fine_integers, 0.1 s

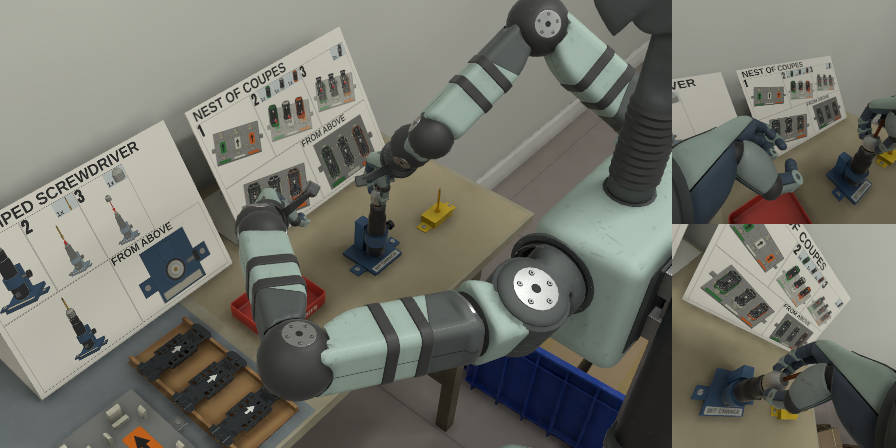R 477 4 162, 0 0 -100, 87 -49 0, 22, tips 12 21 104, 20 56 106, 5 57 105, -8 34 55. L 507 176 208, -12 -70 -70, -99 17 1, 7, tips 14 -25 91, 15 -54 92, 5 -36 62, -8 -34 56. Base. Camera -213 866 1114, 50 -54 -68, -73 -68 1
47677,428,16234,27087,15879,22,2222,1224,2137,10450,2047,5574,10562,518,5664,10549,-833,3360,5512,50708,17630,20824,15868,-18744,6542,742,1429,-2507,9066,1479,-5378,9160,489,-3641,6246,-795,-3428,5563,0,0,0

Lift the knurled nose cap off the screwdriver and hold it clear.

47716,466,16171,26874,16231,1,623,1413,3283,10166,1961,5055,10379,515,4911,10355,-833,3360,5212,50720,17672,20825,15871,-18734,6537,795,1425,-2504,9066,1459,-5306,9161,481,-3643,6259,-793,-3429,5573,-7,7,0
